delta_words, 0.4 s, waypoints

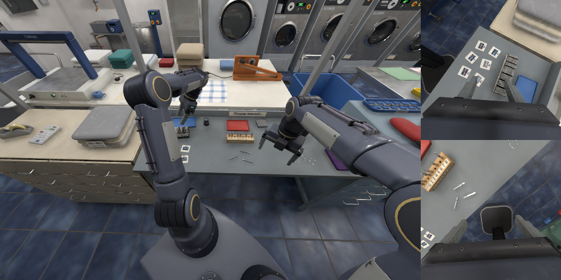R 258 465 319, 0 100 0, 77 0 -64, 110. L -156 487 560, -47 86 -20, -40 0 92, 62. Camera 678, 0 77 64, 100 0 0

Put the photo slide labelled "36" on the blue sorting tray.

R right 0 L right 60 down 73 away 55 tipnear 5 cw 17 tipleft 19
